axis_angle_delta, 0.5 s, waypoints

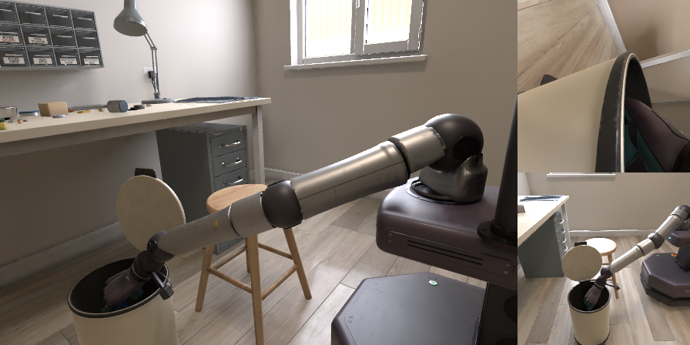R 722 412 257, 45 -16 -88, 28 96 -3, 10, tips 18 29 107, 18 63 109, 6 45 64, -10 43 57, -22 41 51. Camera -34 714 844, 61 -74 -29, -78 -63 -5

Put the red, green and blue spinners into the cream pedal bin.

position: 0.0 0.0 0.0; gripper: 3.5; thumb: -0.4 -1.7 0.8; index: -0.2 2.0 0.6; middle: 0.0 -0.1 0.7; ring: 0.0 -0.1 0.3; little: 0.1 -0.2 0.5
